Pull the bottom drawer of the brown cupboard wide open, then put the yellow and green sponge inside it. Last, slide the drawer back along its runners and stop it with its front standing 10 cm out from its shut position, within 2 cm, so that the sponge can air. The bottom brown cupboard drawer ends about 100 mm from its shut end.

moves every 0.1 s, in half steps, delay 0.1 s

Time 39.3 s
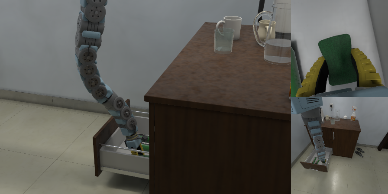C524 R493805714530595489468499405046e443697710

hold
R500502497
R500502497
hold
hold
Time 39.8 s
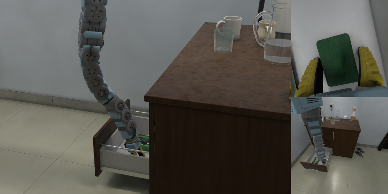C524 R493807714530595490468500405076e445697710

hold
R501474499e481492482
R501450499e462486470
R493440499497496503500
R494432503493488502500
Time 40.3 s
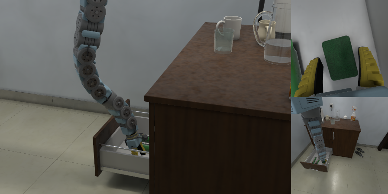C524 R493798714529595490469500405076e439694705

R496426507490482502495
R491418513487476502500
R480412522485470505487
R470410535485466505500e466466493
R463416539485466505491e465466497
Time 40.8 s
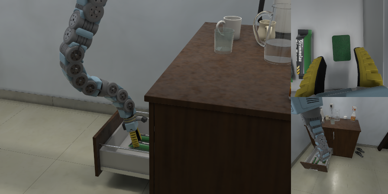C524 R489777719528595488490490401064e430687702

R459426538486468503500e466468507
R455438537486472503500
R452446537487474502492e458466521
R450454536489474503500
R447458533489476503500
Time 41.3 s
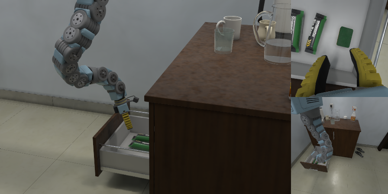C524 R476757730529594485521478405049e417676704

R446462534489474503491
R438468538489474503500
R429472538489472503490
R418482541487470502500
R411494543487466502493
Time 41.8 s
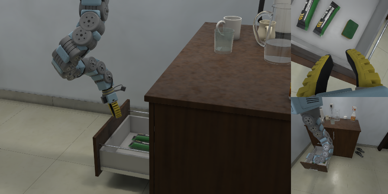C524 R458748740532593483544469416032e408667707

R407512547489464503500
R410530544490466505500
R419550540489464506500
R435564535490464505500
R460580525490464505500
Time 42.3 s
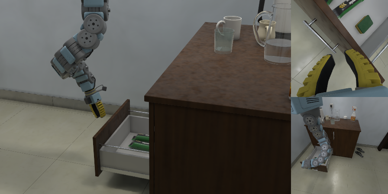C524 R436758752536592484570462439026e402671713

R483592512490464505500
R509596503490466505500
R523594496490468505500
R527578492493474504500
R524560492496482507497
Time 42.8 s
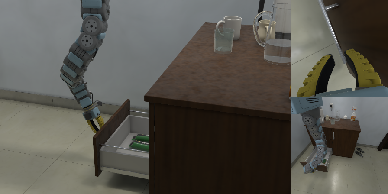C524 R437781753540590485583457465026e410683719

R518548489499490507500
R518540492500496503500
R514534497
R513528498
R510516495
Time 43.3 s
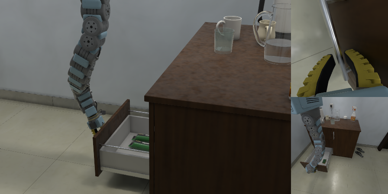C524 R442793751539591487586459471025e418690723

R501506496
hold
R497500500500500500475
R500500500
hold
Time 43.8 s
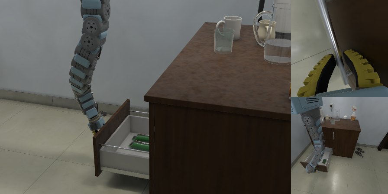C524 R443794751539591487586459471005e419690724

hold
hold
hold
R511500497
R524500492
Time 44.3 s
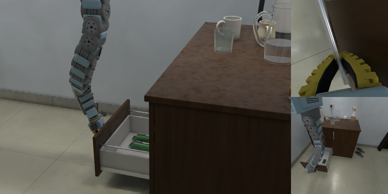C524 R444794751539591487586459471000e420691723

R545500484
R566500477
R595500468e543510463
R611498464
R615496462
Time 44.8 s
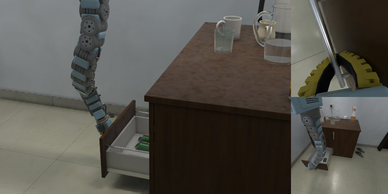C524 R457795746538591487587460470000e425692718

R611496464
R606496465
R606496465
R608496467
R609496465
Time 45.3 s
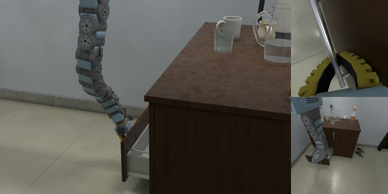C524 R486795736538591487586459470000e443695709

R609496465
R609494465500500500500e576498480
R606494465
R604494465
R594492470
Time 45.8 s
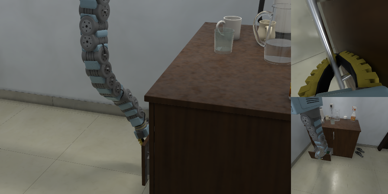C524 R510796728538591487587460471000e458695707

R583490473
R567490478
R553490481
R539490487
R528490491500500500518
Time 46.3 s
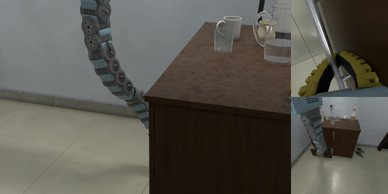C524 R528796722539591487586459471000e473693708

R518490495
hold
hold
hold
R506498500
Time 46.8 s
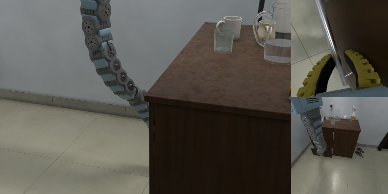C524 R530795721538592487587460470023e474693707

hold
hold
R497476503
R486452506500500500509
R472440507e476480450
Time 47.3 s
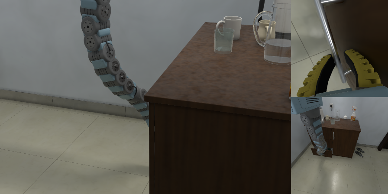C524 R529789722538592487587460471025e471692703

R461438510500500500531e474478451
R454436517e465478462
R444440522500500500511e457482473
R434446523e451486482
R431454524e450488492
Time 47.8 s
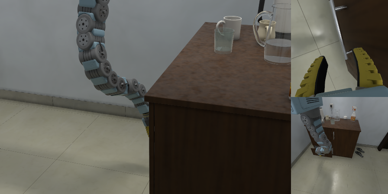C524 R515772727538592488587460471058e461686693

R440468518e457492496
R454478514
R475488509
hold
hold
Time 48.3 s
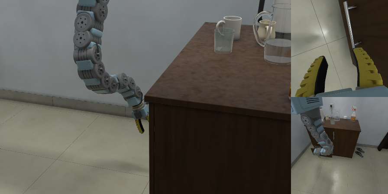C524 R505766730538591487587460471058e454685692

hold
hold
hold
hold
hold
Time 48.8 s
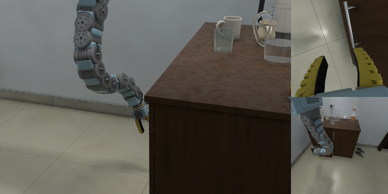C524 R505766730538592487587460471058e454685692

hold
hold
hold
hold
hold
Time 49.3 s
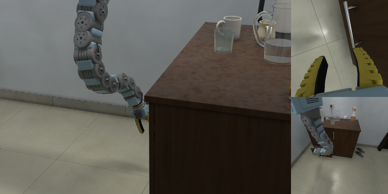C524 R505766730538592487587460471058e454685692

done
